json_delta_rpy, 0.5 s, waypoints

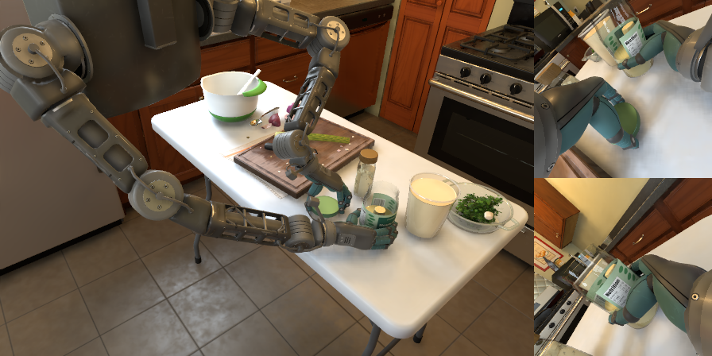R 570 231 831, 13 98 -13, 99 -13 -1, 72, tips 16 4 124, 21 90 125, 4 91 125, -12 93 122. L 421 231 791, 1 0 -100, -83 -55 -1, 79, tips 16 1 125, 20 -92 128, 3 -96 125, -13 -96 122. Base. Camera 785 -535 1517, -48 64 -60, 80 60 0

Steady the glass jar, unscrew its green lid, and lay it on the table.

{"right": {"position": {"x": 0.1, "y": -0.2, "z": 0.3}, "rotation": {"roll": 0.0, "pitch": 0.2, "yaw": 0.0}, "grip": 0.59, "thumb": {"thumb_x": 3.9, "thumb_y": 56.3, "thumb_z": -16.0}, "index": {"index_x": -0.8, "index_y": -33.0, "index_z": -4.6}, "middle": {"middle_x": 0.2, "middle_y": -19.2, "middle_z": -2.7}, "ring": {"ring_x": 0.8, "ring_y": -8.7, "ring_z": -0.3}}, "left": {"position": {"x": -0.9, "y": 0.4, "z": -2.0}, "rotation": {"roll": -0.1, "pitch": 0.3, "yaw": 0.0}, "grip": 1.00, "thumb": {"thumb_x": -0.9, "thumb_y": 8.4, "thumb_z": 0.0}, "index": {"index_x": 1.3, "index_y": -14.6, "index_z": -3.6}, "middle": {"middle_x": 1.0, "middle_y": -12.5, "middle_z": 0.0}, "ring": {"ring_x": 0.0, "ring_y": -5.3, "ring_z": 0.0}}, "base": {"forward": 0.1, "left": 0.0, "turn_left": 0.0}}
